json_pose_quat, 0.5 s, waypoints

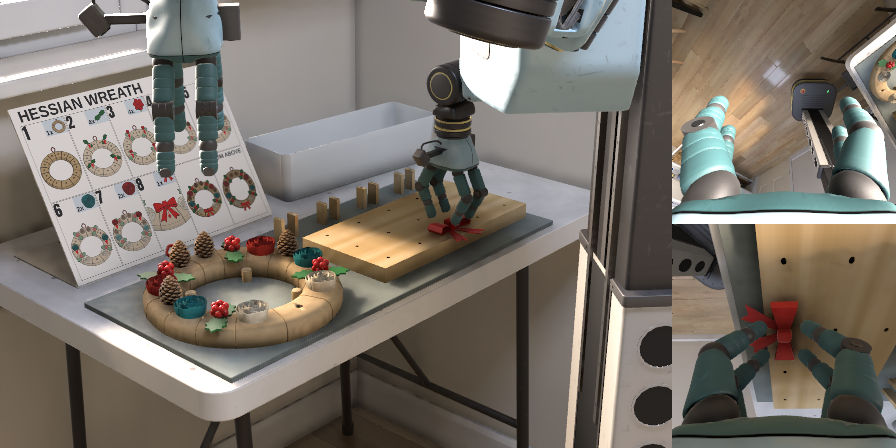R 70 -439 70, 0 1 -100, 68 -73 0, 34, tips 18 -25 131, 19 25 131, -19 24 131, -19 -25 131. L 427 306 443, 0 0 -100, 0 -100 0, 112, tips 19 66 131, 19 -66 131, -19 -66 131, -19 66 131. Base. Camera 341 1298 754, -4 -93 -37, -100 5 -1
{"right": {"position": [0.070, -0.439, 0.070], "rotation": [0.002, -0.930, -0.367, -0.002], "gripper": 0.034, "thumb": [0.018, -0.025, 0.131], "index": [0.019, 0.025, 0.131], "middle": [-0.019, 0.024, 0.131], "ring": [-0.019, -0.025, 0.131]}, "left": {"position": [0.427, 0.306, 0.443], "rotation": [0.001, 1.000, 0.000, -0.001], "gripper": 0.112, "thumb": [0.019, 0.066, 0.131], "index": [0.019, -0.066, 0.131], "middle": [-0.019, -0.066, 0.131], "ring": [-0.019, 0.066, 0.131]}, "base": [0.000, 0.000, 0.000]}

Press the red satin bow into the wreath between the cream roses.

{"right": {"position": [0.069, -0.439, 0.054], "rotation": [0.001, -0.930, -0.368, -0.002], "gripper": 0.009, "thumb": [0.018, -0.013, 0.131], "index": [0.019, 0.013, 0.131], "middle": [-0.019, 0.012, 0.132], "ring": [-0.019, -0.014, 0.131]}, "left": {"position": [0.427, 0.307, 0.442]}}
